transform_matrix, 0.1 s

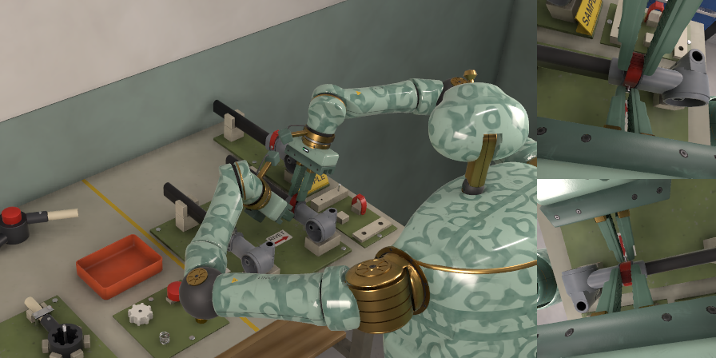R 541 0 103, -1 34 -94, 100 0 -1, 14. L 541 33 61, -1 -69 -72, -100 1 1, 6. Base. Camera -529 1110 1249, 59 -56 -59, -66 -75 5
right matrix: 0.007 1.000 -0.007 0.541 0.940 -0.004 0.341 0.000 0.341 -0.009 -0.940 0.103; gripper: 0.014
left matrix: -0.006 -1.000 -0.013 0.541 -0.722 0.013 -0.692 0.033 0.692 0.006 -0.722 0.061; gripper: 0.006
base: 0.000 0.000 0.000

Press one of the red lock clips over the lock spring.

right matrix: 0.006 1.000 -0.009 0.541 0.940 -0.002 0.342 0.001 0.342 -0.011 -0.940 0.099; gripper: 0.000
left matrix: -0.007 -1.000 -0.015 0.540 -0.720 0.016 -0.694 0.029 0.694 0.006 -0.720 0.061; gripper: 0.000
